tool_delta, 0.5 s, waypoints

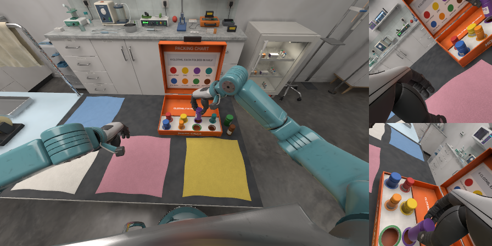R 67 412 399, 0 100 0, -70 0 72, 22, tips 15 27 125, 21 64 125, 4 64 126. L -233 421 231, 0 100 1, 7 1 -100, 50, tips 15 -14 124, 21 -79 125, 4 -79 125. Base. Head -8 52. Camera 524, 0 79 62, 100 0 0

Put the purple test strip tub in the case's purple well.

R500501509500500500485t500509497i500494498m500495498 L500500500500500500501t500499500i499500500m500500500 B500500500
